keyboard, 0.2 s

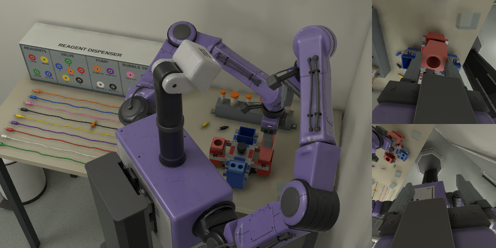R 255 854 837, 0 100 0, 50 0 -86, 94. L 246 1223 1097, 1 100 3, -30 3 -95, 50. Base. Camera 1414, -2 72 69, 100 2 0

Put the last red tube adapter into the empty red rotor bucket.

L> f3 x11
